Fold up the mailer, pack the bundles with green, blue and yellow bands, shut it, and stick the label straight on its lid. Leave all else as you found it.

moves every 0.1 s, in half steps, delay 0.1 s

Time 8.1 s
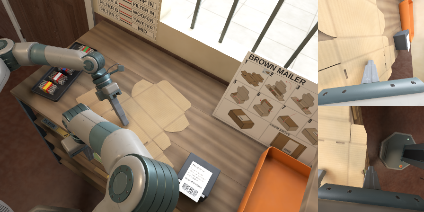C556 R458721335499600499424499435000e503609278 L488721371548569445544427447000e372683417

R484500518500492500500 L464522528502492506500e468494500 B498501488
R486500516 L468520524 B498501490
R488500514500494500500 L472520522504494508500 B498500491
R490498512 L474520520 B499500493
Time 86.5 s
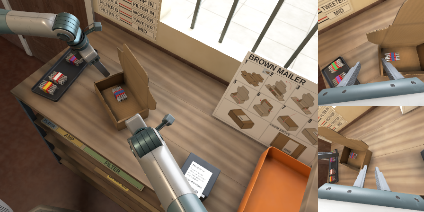C556 R501695352493581559556552436030e538633234 L457702425530593523560500420081e352650413

L337506444500454502500
L335506440500454502500e390544471
L335504438500454502500
L335506436500454502500
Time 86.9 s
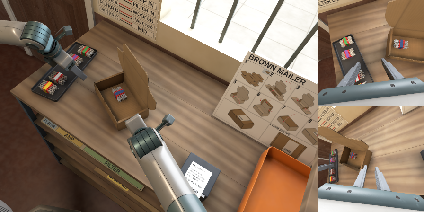C556 R501695352493581559556552436030e538633234 L432703418524593529577500436081e334657410

L343506439498456502500
L384504455498466502500
L430502473
L470500486500490502500
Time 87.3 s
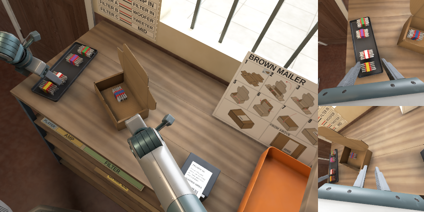C556 R501695352493581559556552436030e538633234 L408704409517593534590500455081e318667404

hold
hold
hold
L500532500
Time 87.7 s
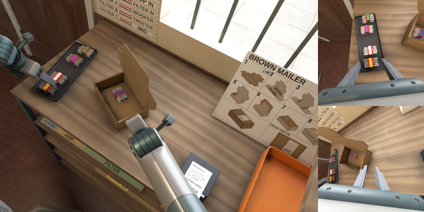C556 R502695352493581559556552436030e538633234 L405704408515593534591500459081e316668404

L500566504
L500590504
L500588502
L500562500
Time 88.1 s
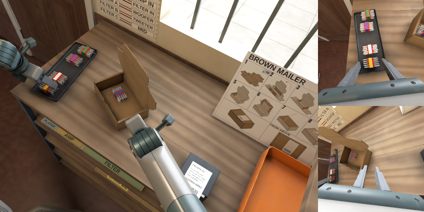C556 R501695352493581559556552436030e538633234 L405712409515593534591501460081e315671403

hold
hold
hold
hold
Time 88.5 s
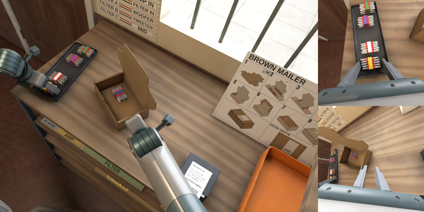C556 R501695352493581559556552436030e538633234 L405720409515593534591500459081e313674402

L500498498500500500476
hold
hold
hold
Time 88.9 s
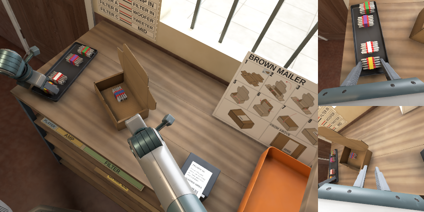C556 R501695352493581559556552436030e538633234 L405720409515593534591500459069e313674402

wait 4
L500464496
L502434496
L524414502500508500500
L550418510500516500500
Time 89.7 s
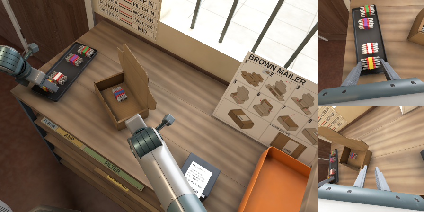C556 R501695352493581559556552436030e538633234 L405715409515593534591500459069e314673402

L592436525500528500500e568432529
L628454539500540500500e586424533
L654466549500548500500
L667472552502552498500
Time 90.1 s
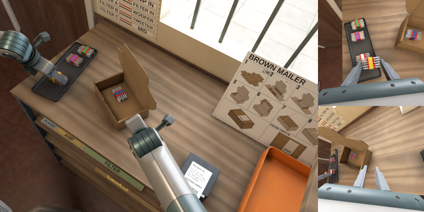C556 R501695352493581559556552436030e538633234 L419705413519593531584500446069e323664407

L671476552502554498500
L672476550502552496500e624450527
L666478534502550496500e626452521
L658482511502544496500e626456515
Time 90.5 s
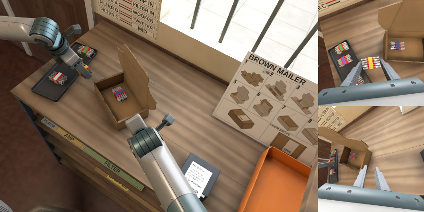C556 R501695352493581559556552436030e538633234 L445702421527593524566500425069e341654411

L640486465502532498500e620458509
L623492419502520498500e618460503
L609496379e618456495
L601500357e620456489
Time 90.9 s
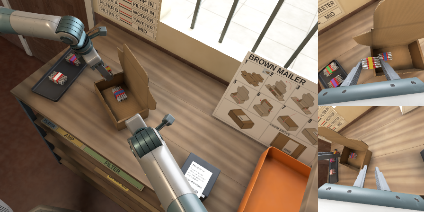C556 R502695352493581559556552436030e538633234 L467700416531593519553500415069e359646413

L595502349e624456483
L587508353e626458477
L571524377
L551544406
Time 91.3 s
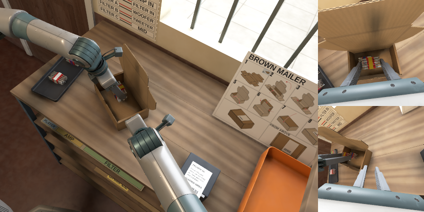C556 R502695352493581559556552436030e538633234 L481701394532593520552501415069e378639411

L527564442
L510580468
L502584486
L498580494
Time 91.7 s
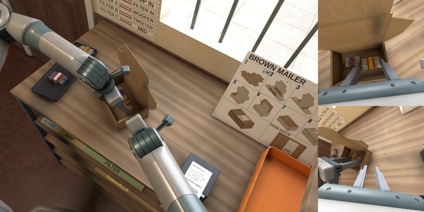C556 R502695352493581559556552436030e538633234 L486711385532593519552500414069e389639410

L498556496
L498532496500500500510
L498512498500500500506
hold
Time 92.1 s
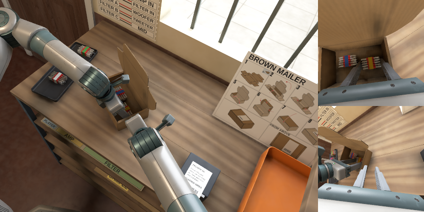C556 R502695352493581559556552436030e538633234 L486720385532593519552500414078e390645411

L500500498
hold
L500498498
L500490498e500492498
L500454500e496474492
L500414504e492458486
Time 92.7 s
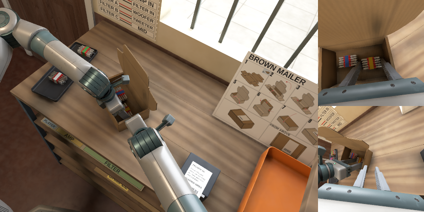C556 R502695352493581559556552436030e538633234 L486720384532593519552500414075e390645411

L488394524e470458490
L472398552500500500503e446472499
L447428591e416500511
L425458623500500500503e392526519
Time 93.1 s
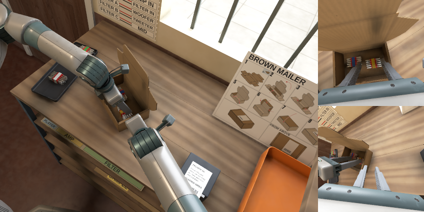C556 R502695352493581559556552436030e538633234 L485707388532593519552500414076e386639410

L411480643e382540519
L403492653e382544515
L399494655502494500500
L397496655502486500500
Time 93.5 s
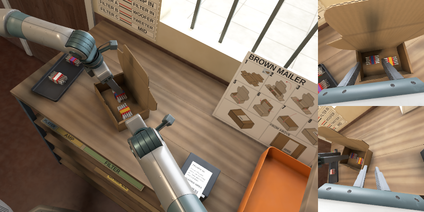C556 R501695352493581559556552436030e538633234 L473702408532593518551499414079e368644413

L393502653502470500500
L391506653500454502500e428534499
L387508653502440502500e442526497
L385508651502432502500e454520496
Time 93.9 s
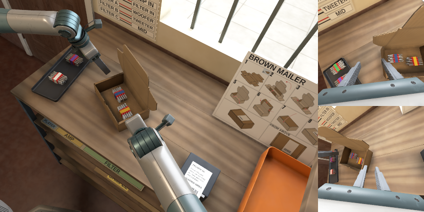C556 R501695352493581559556552436030e538633234 L458702432530593522561499421079e353651413

L383510651502428502500e462518496
L387510643502430500500e474516498
L417506605502446500500
L451502560
